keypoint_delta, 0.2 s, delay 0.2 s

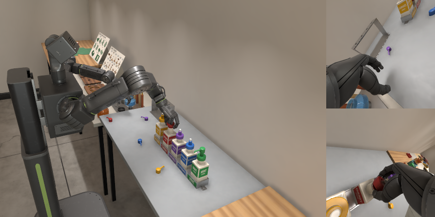R 66 669 1120, 0 100 0, 86 0 -52, 32, tips 13 19 103, 20 62 105, 6 64 105, -8 36 48, -18 35 43. L -240 740 1511, 0 100 0, -100 0 3, 45, tips 12 -11 104, 20 -68 105, 5 -68 106, -8 -34 55, -18 -33 50. Base. Camera 829, 2 45 89, 100 -4 0

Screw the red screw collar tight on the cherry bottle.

R500500500482500451515501548t500492501i500505501m500504500r500498505l500498506 L500500499495499501504499501t500500500i500501500m500500500r500500500l500500500 B500500500
